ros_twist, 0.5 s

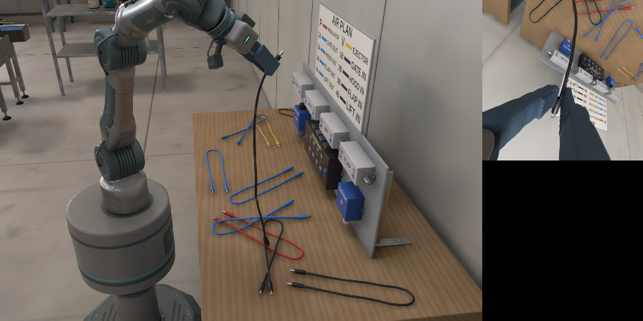R 481 -287 1360, 64 36 -68, -50 87 -1, 9. Base. Camera 414 -1222 1663, 0 87 -50, 100 -1 -1

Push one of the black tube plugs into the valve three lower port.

twist: {linear: {x: -0.044, y: 0.249, z: -0.004}, angular: {x: -0.10, y: 0.20, z: -0.22}}
gripper: {position: 0.005}
cmd_vel: {linear: {x: 0.000, y: 0.000}, angular: {z: 0.000}}
